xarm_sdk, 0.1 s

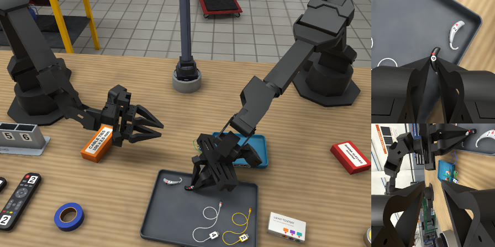R 324 -99 119, 16 95 -25, 3 -26 -97, 26. L 424 -14 19, 9 -47 -88, -98 -21 1, 9. Camera 826 -71 633, -71 6 -71, 9 100 -1
right.set_servo_cartesian([323.7, -98.7, 119.5, -104.4, -4.1, -8.5])
right.set_gripper_position(333)
left.set_servo_cartesian([423.9, -14.4, 18.6, 179.6, -28.5, -77.9])
left.set_gripper_position(117)

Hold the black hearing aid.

right.set_servo_cartesian([324.0, -98.6, 119.6, -104.4, -4.2, -8.5])
left.set_servo_cartesian([421.3, -17.7, 45.9, 177.9, -30.7, -74.9])
left.set_gripper_position(56)
